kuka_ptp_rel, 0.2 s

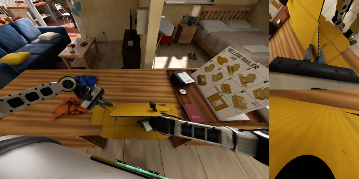R joints 46 30 -95 115 18 -64 56, 338 1 818, 39 33 -86, 65 -76 0, 88. L joints -6 69 -15 123 95 -58 -107, 315 206 926, 9 -66 -74, -72 47 -51, 13. Torso joints 479. Base. Head 14 50. Camera 114 18 1348, 63 15 -76, 24 -97 0

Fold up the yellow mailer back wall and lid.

R: PTP_REL {A1 0.02, A2 -0.06, A3 0.00, A4 -0.07, A5 0.05, A6 0.00, A7 -0.02}
L: PTP_REL {A1 10.89, A2 -5.39, A3 -2.14, A4 -12.74, A5 12.24, A6 -12.12, A7 4.28}
L: GRIP(20.3)
